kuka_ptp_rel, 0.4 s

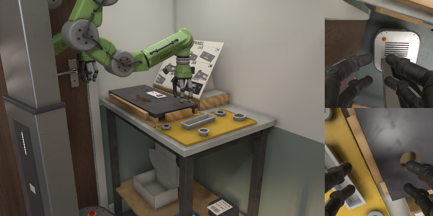R joints 15 -30 70 70 126 141 54, 420 -283 105, 0 1 -100, 55 83 1, 73, tips 18 -44 147, 18 45 147, -18 44 146, -18 -44 146. L joints -7 -67 64 119 67 -156 164, 241 178 155, 0 0 -100, 0 -100 0, 16, tips 18 16 146, 18 -16 147, -18 -16 147, -18 16 147. Torso joints 795. Base. Camera -514 -1011 448, 70 64 -32, 67 -74 -1

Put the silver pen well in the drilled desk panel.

R: PTP_REL {A1 13.13, A2 3.16, A3 0.39, A4 -7.13, A5 5.06, A6 -6.91, A7 -28.77}
R: GRIP(72.9)
L: GRIP(16.9)
